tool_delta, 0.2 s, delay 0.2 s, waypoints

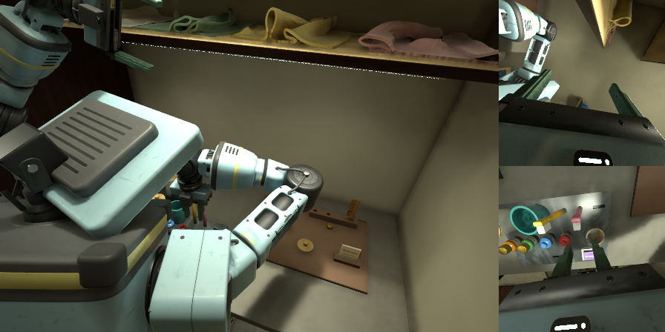R -155 599 589, -1 100 1, 97 1 -24, 36. L -190 86 557, 92 32 -21, 31 -95 -4, 110. Base. Camera 734, 2 57 82, 100 -3 0

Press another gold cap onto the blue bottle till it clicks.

R514604499499499507500 L500500500500500500500 B500499500
